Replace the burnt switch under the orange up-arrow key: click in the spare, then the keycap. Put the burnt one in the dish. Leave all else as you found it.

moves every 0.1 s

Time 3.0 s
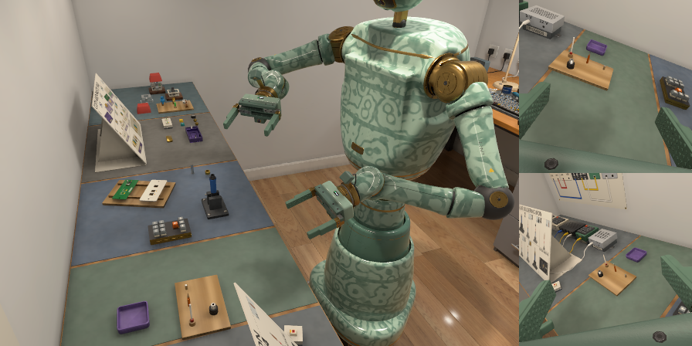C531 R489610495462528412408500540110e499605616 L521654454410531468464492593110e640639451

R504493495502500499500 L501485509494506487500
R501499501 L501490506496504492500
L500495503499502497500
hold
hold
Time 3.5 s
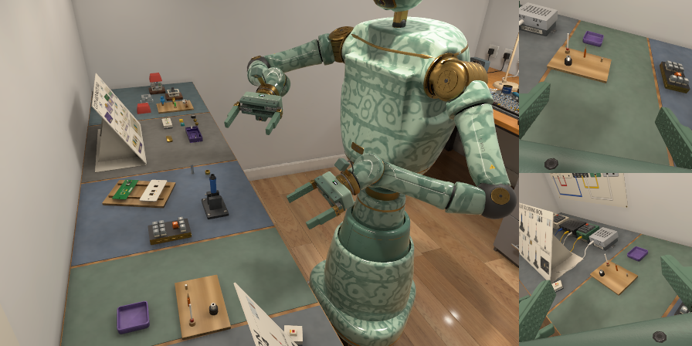C531 R489610495462529412408500540110e499603614 L521650456412538471468500595110e636634446

hold
B502501499
B505501498
B509502497
B511502496
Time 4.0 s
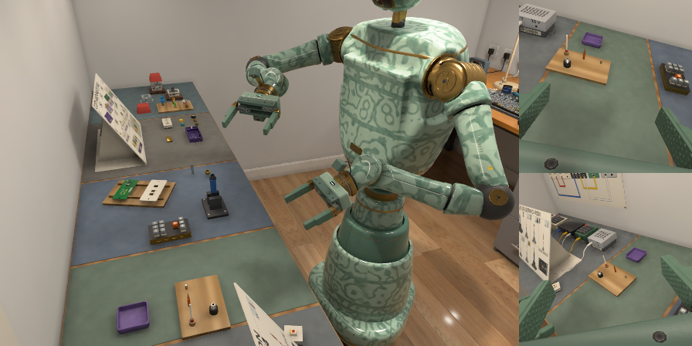C531 R488610494461529413409500541110e497603613 L519650455412537471469500595110e634634444

L500500500 B514503495
B516504495
B519505494
B521505493
B523505492
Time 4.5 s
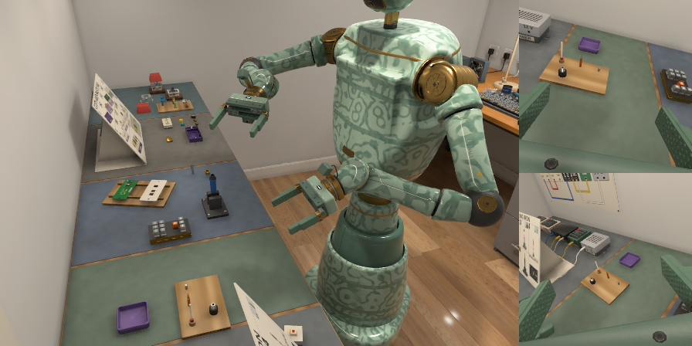C531 R478610491459529413410500543110e492603610 L509650451411538473471500596110e625634438

B525505491
B527506490
B528507490
B529507490
B530507490
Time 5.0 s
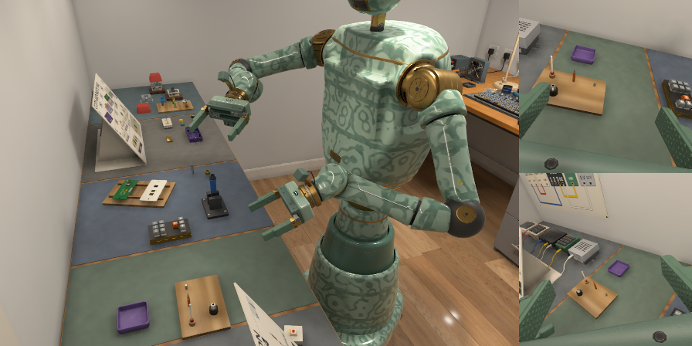C531 R464610486456529415411500546110e482603605 L493650445410538476474500597110e610634429

B531507490
B531507489
B531506489
B531506489
B530507490
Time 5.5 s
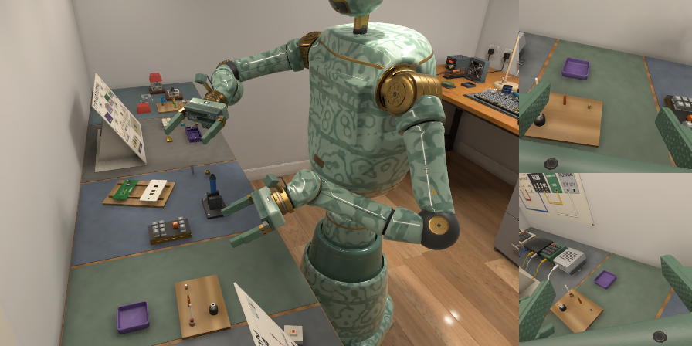C531 R448610482453529417413500549110e471603600 L476650440410538480478500598110e591634419

B529507490
B528507491
B527506491
B526506491
B524505492
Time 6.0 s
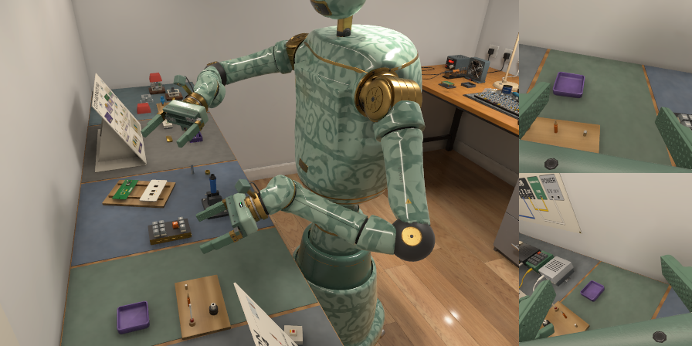C531 R434610478450529418415500552110e461603595 L460650435409538483481500598110e575634410

B521505493
B519504493
B517504494
B514503495
B511503496
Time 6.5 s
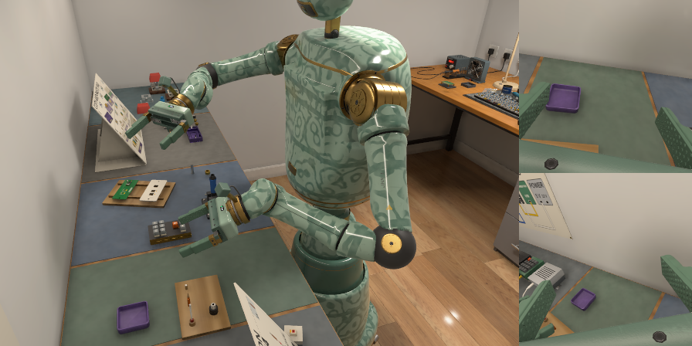C531 R425610476448529419416500554110e454603593 L450650433409538485483500599110e564634405

B508502497
B506501498
hold
hold
hold
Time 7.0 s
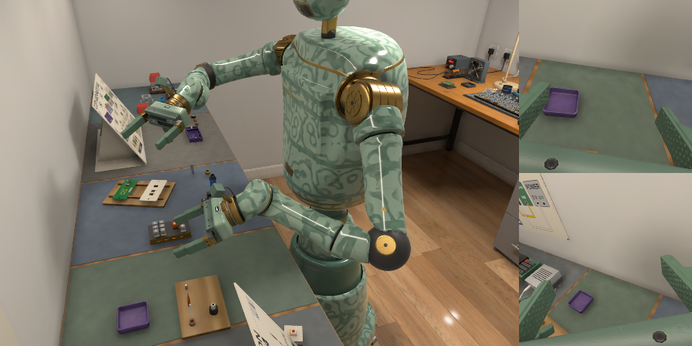C531 R423610476448529420416500554110e452603592 L448650432409538485484500599110e561634403

hold
hold
hold
R501511503503503496460 L501507518501498494482
R502522505507507491460 L502515536501496489500
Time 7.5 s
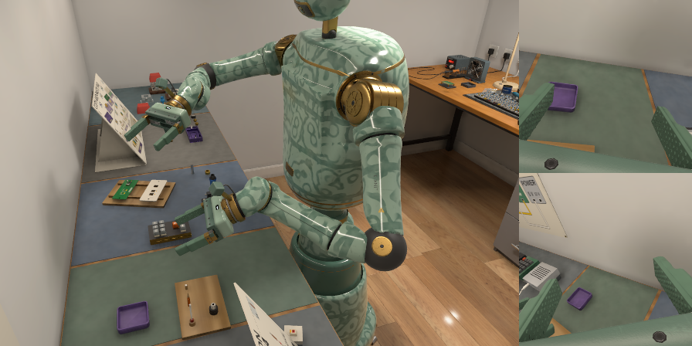C531 R424613477447533422418501557080e452603592 L449652437411542484482500598092e559636405

R502530507509509488460 L502520550501494487500
R502531507509510487460 L503522553501494487500
R503533507510511487472 L503523553501495490500
R504534506510511487500 L502523552501495493500
R505534506510511487500 L501523552501496496500
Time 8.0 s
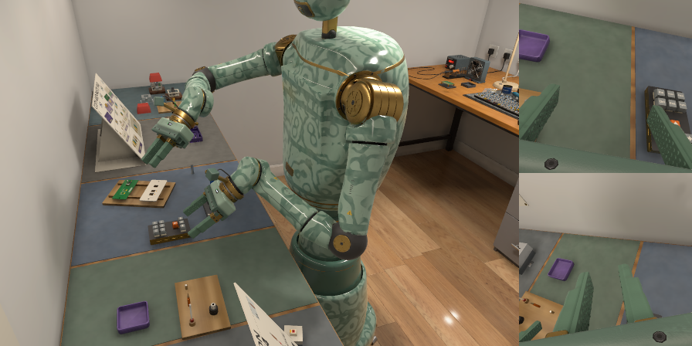C531 R425630480444557440431509572028e451605586 L450664464422557476473503596092e548652430

R505534507510511487500 L499524552501497499500
R506535507511511487500 L496525552
R507536506511510486500 L493525550501499501500
R507535506510510486500 L491523544502500501500
R507536507510511487500 L491520535502501501500
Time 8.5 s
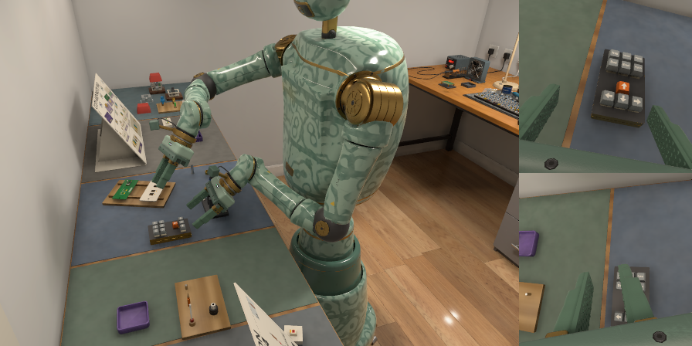C531 R428648484452579462449509585028e452608577 L447676489422557475470501596092e542656451

R508537507510511487500 L494512521
R509537506510510487500
R509537506511510487500
R509537507511510487500
R508533507509508488500
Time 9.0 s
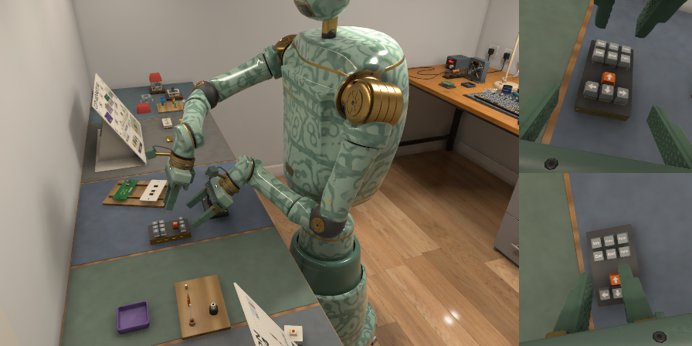C531 R432668487467593486467502594028e454612568 L446678492422557476471500596092e541656455

R506527506507507490500
R504516504504504494500
hold
R501499500
hold
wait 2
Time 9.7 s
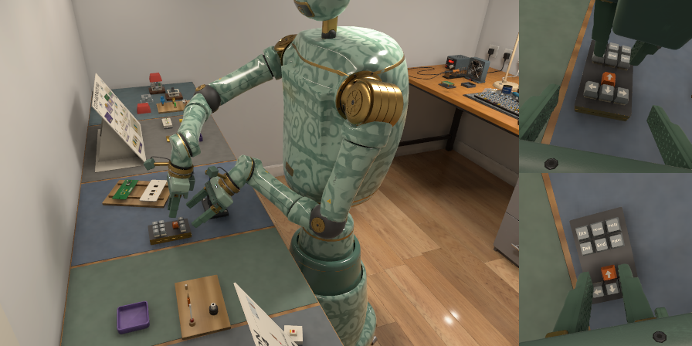C531 R433674488474596492472500596028e455614564 L446678492422557476471500596092e541656454

R501514500501499500500 L497511500
R502527501501498500500 L494522500500500501500
R502529501501498500500 L492523499
R501520501 L491517498
R501510500 L491513498501500500500
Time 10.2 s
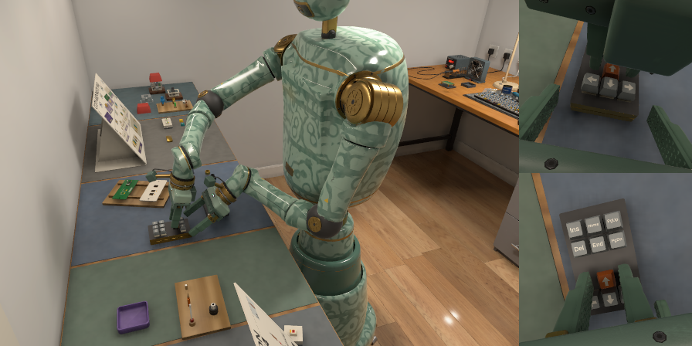C531 R433684489474596493469499595028e458618563 L443687492421557476471500596092e538655454

L492511497
L495507498
hold
hold
hold
hold
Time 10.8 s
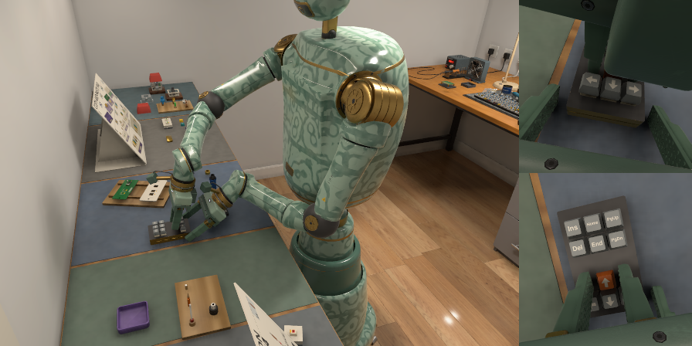C531 R434685489474596493469499595028e458619563 L441690491421557477471499596092e536655454

R500500500500500500472 L500499500500500500460
L500499500500500500460
L500499500500500500460
L501500500500499500490
L501500500500499500490
L501500500500499500490
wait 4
R500498500
R500496500
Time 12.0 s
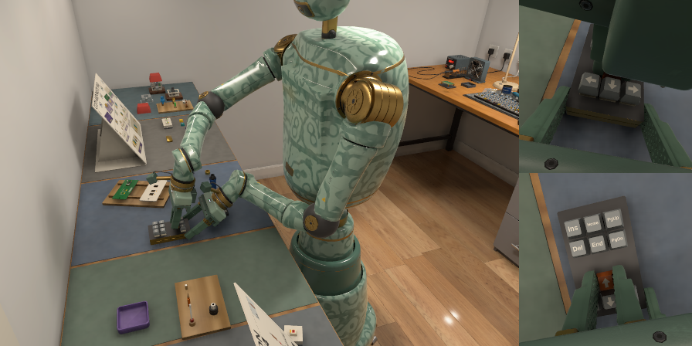C531 R433685488474596493469499595017e458619563 L441690491421557477471499596072e536655454

R500492500
R501488499
R504486491
R508487480
R513490468
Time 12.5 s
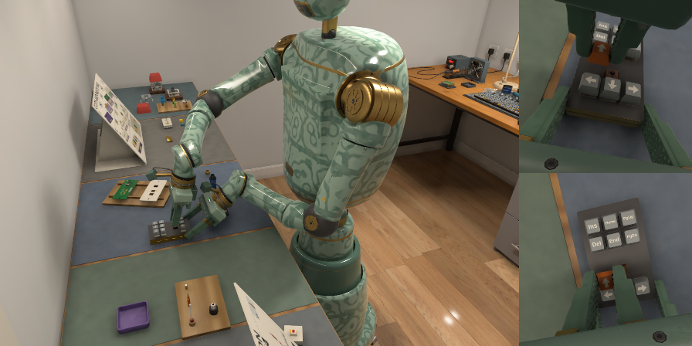C531 R435679483474596493469499595017e458617560 L441690491421557477471499596072e536655454

R516496460 L500500499500500500500
R516504458
R515510461
R510518475
R504522490
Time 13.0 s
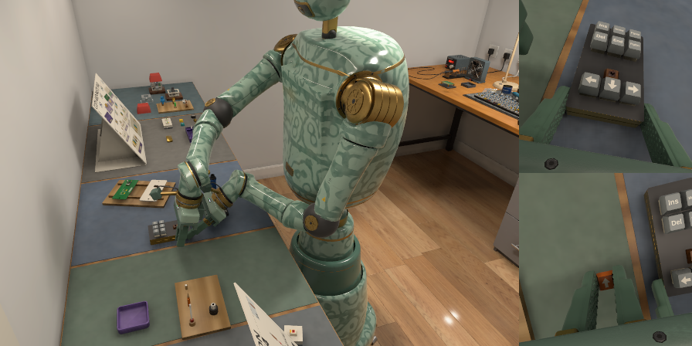C531 R441684465474596493470498595017e466617540 L441690491421557477471499596072e536655454

R500517499
hold
hold
hold
R501507500
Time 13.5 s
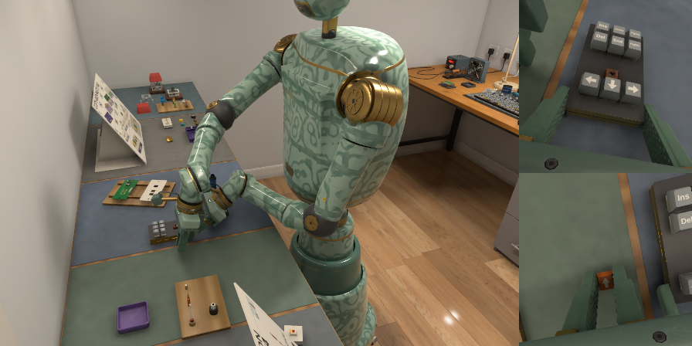C531 R441687465474596493469499595017e467619539 L441690491421557477471499596072e536655454

R501514500500501500500
R501513500
R500507500
R500503500
hold
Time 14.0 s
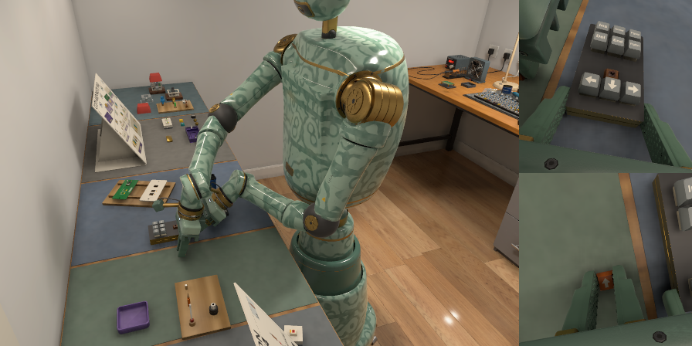C531 R441692465474596493470499595017e469620538 L441690491421557477471499596072e536655454

hold
R501500500500500500511
hold
hold
hold
R500490500
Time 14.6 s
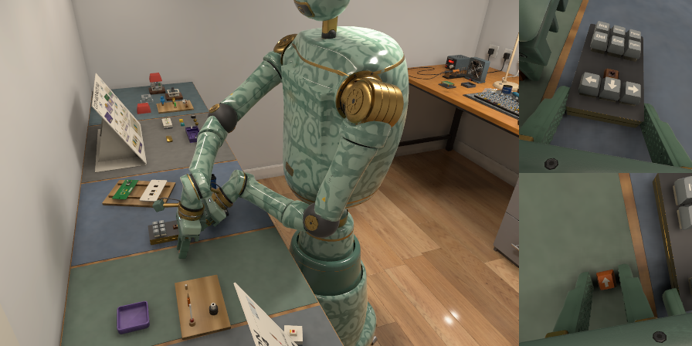C531 R442692465474596493470499595028e469620538 L441690491421557477471499596072e536655454

R500474500
R497465507
R492467520
R487477533
R484489543
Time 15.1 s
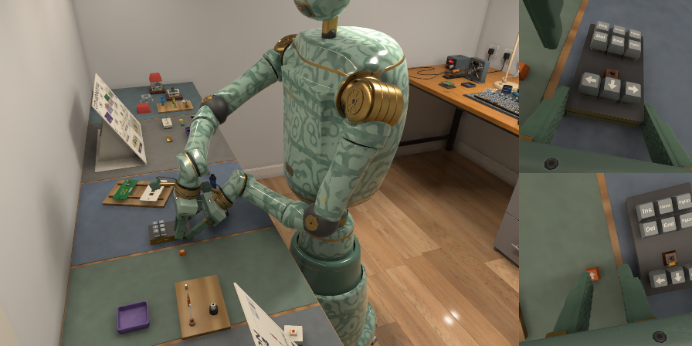C531 R439678473473596492470499595028e461617548 L441690491421557477471499596072e536655454

R484501544
R486511537
R491518524
R496521511
R499518503
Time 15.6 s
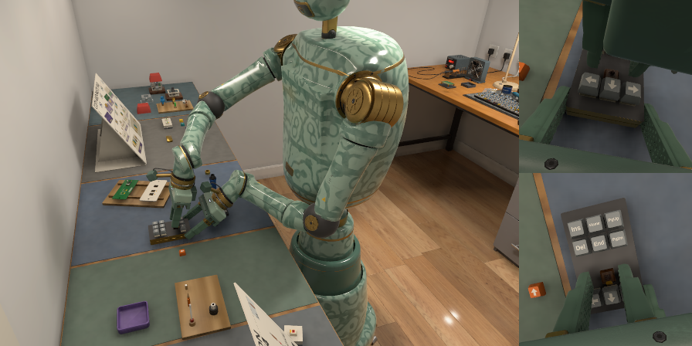C531 R434683488474596493470499595028e458619563 L441690491421557477471499596072e536655454

R501511500
R501505500
hold
hold
R500501500500500500472
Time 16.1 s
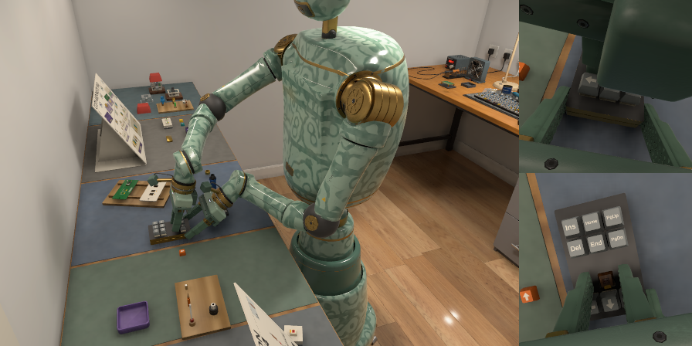C531 R434686488474596493470499595025e459621563 L441690491421557477471499596072e536655454

hold
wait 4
R500499500
R500497500
R500494500
R500490500
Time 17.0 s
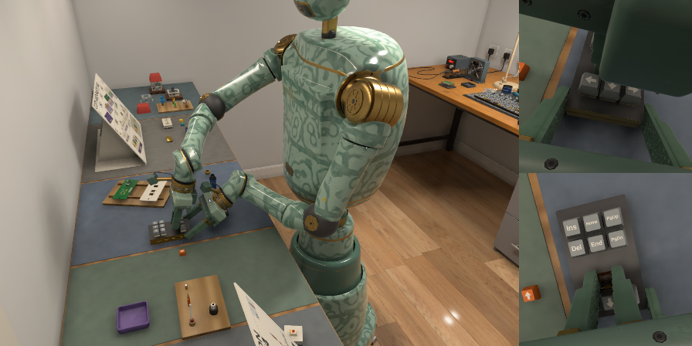C531 R434685489474596493470499595014e459620563 L441690491421557477471499596072e536655454

R500489500
R500488500
R500485500
R500484500
R501489500
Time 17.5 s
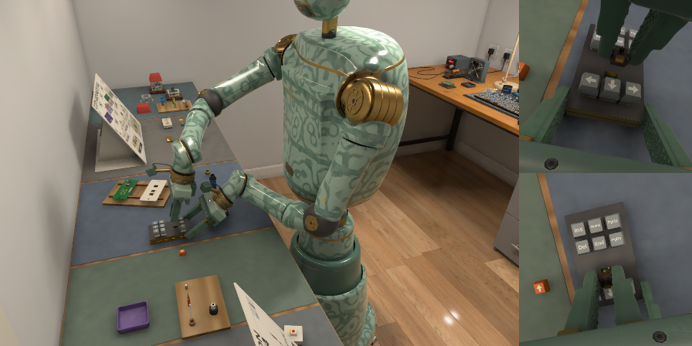C531 R434678489474596493470499595014e457617564 L441690491421557477471499596072e536655454

R500496500
hold
hold
R486492505499499505500 L500500500500499500520
R471484510497499510500
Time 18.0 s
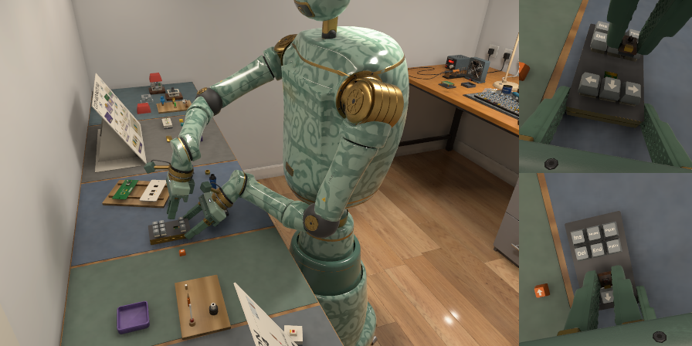C531 R432677489471596492470499595014e456616565 L441690491421557477471499596072e536655454

R463479518495499514500
R463478524494499516500 L502498501
R467479529493498516500 L507493503
R472480531493498516500 L513487505
R476481535493498516500 L519480507
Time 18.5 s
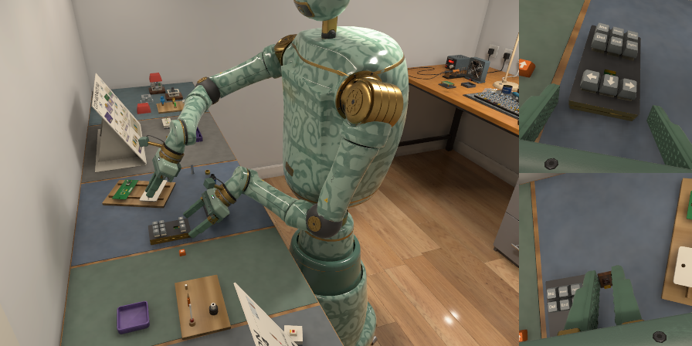C531 R414666502448583482467500594014e454613583 L443688492421557476471499596092e538655454

R478482539493498517500 L521475505500501500500
R481484543494498517500 L518472493502505500500
R484486544494499516500 L515472480505510499500
R488489539495499514500 L516473468507512496500
R491492532497500512500 L518475461507512493500
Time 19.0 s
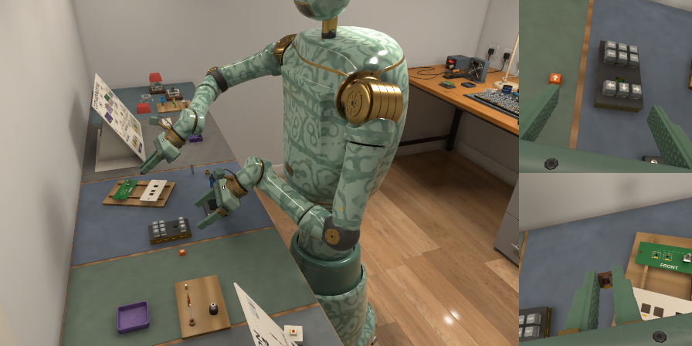C531 R405658525426561471464500593014e461611608 L454673484421561491484493598092e547655442

R495496519498500507500 L521479458506510491500
L523483456505509489500
R500500500 L524486454505508487500
L525488453504507485500
L527491453503506484500
